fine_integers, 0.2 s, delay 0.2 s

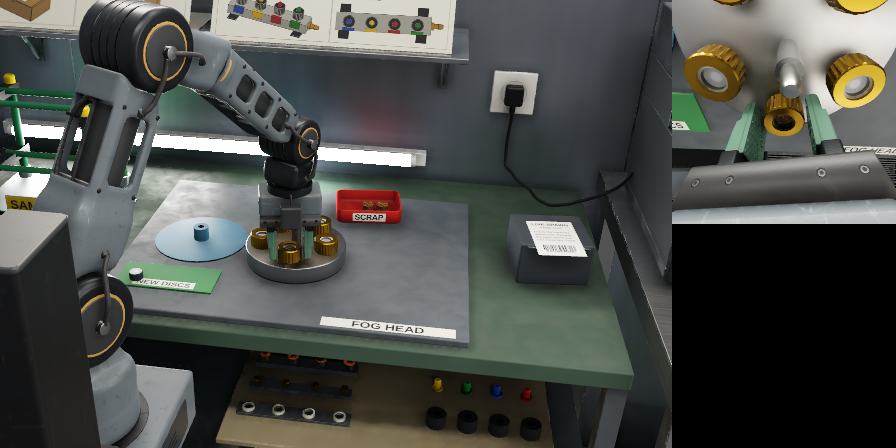R 430 -192 65, 1 0 -100, 24 -97 0, 43. Base. Camera -670 -404 698, 88 11 -47, 14 -99 3
43015,-19164,6545,-31177,-3783,-85,4339,0,0,0

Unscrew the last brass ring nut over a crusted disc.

43022,-19158,6539,-31250,3278,-73,2639,-4,0,0
